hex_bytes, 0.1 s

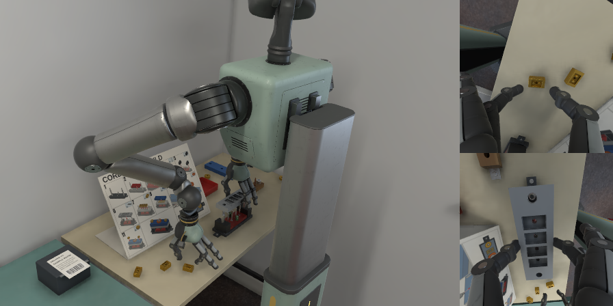R 91 892 1448, 0 100 -4, 81 -3 -59, 49, tips 0 -34 145, 23 78 145, 0 33 146, -23 78 145. L -63 965 1162, 3 100 -1, -96 3 27, 44, tips 0 32 145, 23 -101 130, 0 -30 147, -23 -102 129. Base. Camera 1018, 3 44 90, 100 -8 0

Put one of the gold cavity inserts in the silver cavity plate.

8098018377FE7E17FFB9D8008008008008008008008008008008008007FC7FB7FE800800800A6C800800800800800800800800800800800800800800800
